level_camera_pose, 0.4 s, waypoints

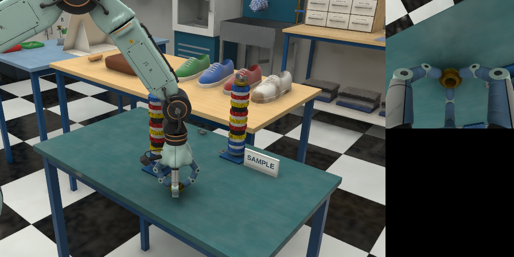R -34 595 909, 1 100 0, 1 0 100, 37, tips 0 -25 132, 23 14 132, -23 14 132. Base. Camera 612, 1 41 91, 100 -2 0
R491649477501600500501500600037t500500500i500500500m500500500 B500500500

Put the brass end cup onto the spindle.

R483649485501599514503486599022t500504498i494497497m508495496
